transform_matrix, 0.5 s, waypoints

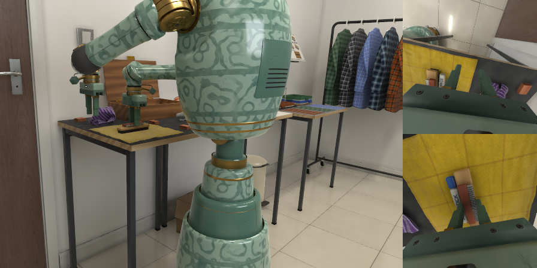R 449 77 837, 0 1 -100, -100 -1 0, 27. L 556 206 879, 0 0 -100, 100 0 0, 40. Base. Camera -625 868 1094, 64 -73 -22, -75 -67 4
right matrix: 0.015 -1.000 -0.002 0.449 -1.000 -0.015 0.010 0.077 -0.010 0.002 -1.000 0.837; gripper: 0.027
left matrix: -0.005 1.000 -0.001 0.556 1.000 0.005 -0.002 0.206 -0.002 -0.001 -1.000 0.879; gripper: 0.040
base: 0.000 0.000 0.000

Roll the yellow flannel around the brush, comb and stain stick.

right matrix: 0.015 -1.000 -0.002 0.450 -1.000 -0.015 0.010 0.075 -0.010 0.002 -1.000 0.841; gripper: 0.040
left matrix: -0.005 1.000 -0.001 0.556 1.000 0.005 -0.002 0.205 -0.002 -0.001 -1.000 0.878
